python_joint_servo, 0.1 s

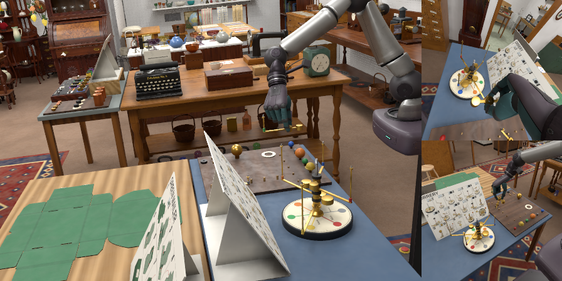R joints 35 31 45 96 20 54 -68, 501 119 248, -21 9 -97, 42 91 0, 7, tips 15 30 124, 16 61 125, 7 45 62, -10 42 56, -22 41 51. Torso joints 668. Base. Camera 773 1422 736, -1 -93 -36, -99 5 -9
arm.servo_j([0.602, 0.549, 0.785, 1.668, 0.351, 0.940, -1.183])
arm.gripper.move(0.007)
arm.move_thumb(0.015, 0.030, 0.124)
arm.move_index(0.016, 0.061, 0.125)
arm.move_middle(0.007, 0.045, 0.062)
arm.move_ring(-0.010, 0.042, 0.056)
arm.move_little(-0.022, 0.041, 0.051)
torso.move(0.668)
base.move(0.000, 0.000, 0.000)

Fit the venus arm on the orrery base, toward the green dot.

arm.servo_j([0.468, 0.517, 0.806, 1.711, 0.370, 0.826, -1.060])
arm.gripper.move(0.000)
arm.move_thumb(0.017, 0.042, 0.121)
arm.move_index(0.018, 0.049, 0.121)
arm.move_middle(0.007, 0.044, 0.063)
arm.move_ring(-0.011, 0.042, 0.056)
arm.move_little(-0.021, 0.041, 0.052)
